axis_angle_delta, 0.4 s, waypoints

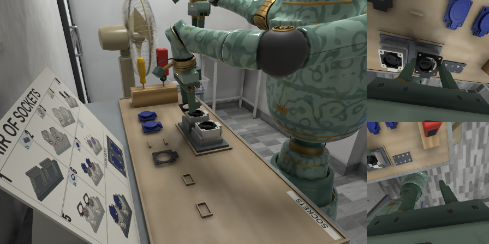R 347 -309 1121, 0 0 -100, 0 -100 0, 54. L 474 -48 949, -12 -8 -99, 1 -100 8, 56. Base. Camera 699 623 1236, -26 -86 -44, -95 30 -2

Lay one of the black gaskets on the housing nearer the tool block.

right position: 0.0 0.0 0.0
left position: -1.8 0.0 -2.2; rotation: 0.02 1.00 0.00 4.6; gripper: 5.2
